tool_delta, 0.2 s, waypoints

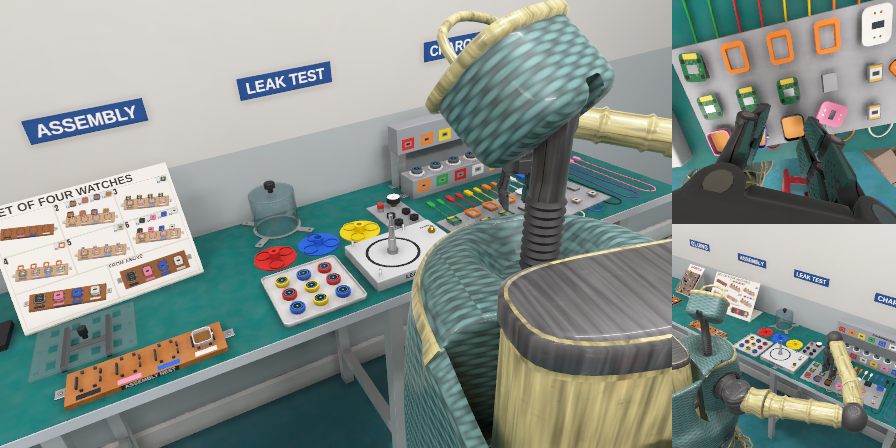R 408 599 1118, 0 100 1, 100 0 -1, 46. Base. Camera 1459, -5 49 87, 99 11 0

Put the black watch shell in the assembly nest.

R497505504500500489500 B500500500
